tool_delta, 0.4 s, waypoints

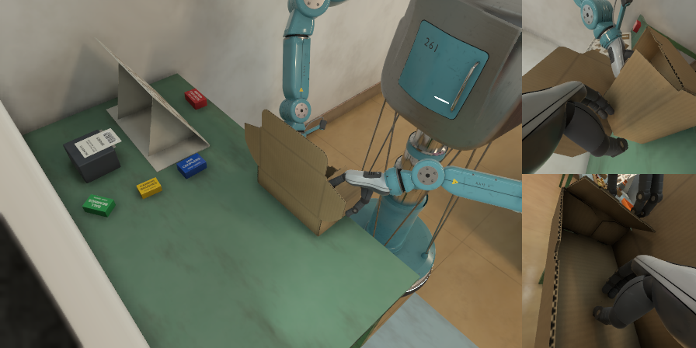R 119 833 711, 0 100 1, 1 1 -100, 26, tips 16 24 123, 21 65 124, 5 65 124. L 209 747 577, -45 87 -20, 83 33 -44, 48, tips 15 -15 124, 21 -76 125, 4 -79 125. Base. Camera 849, 1 74 67, 100 -2 0

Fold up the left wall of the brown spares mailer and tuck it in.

R503499515498500499485t500508499i501499500m500500500 L510484528500492535503t500500500i501495501m500501500 B500500500
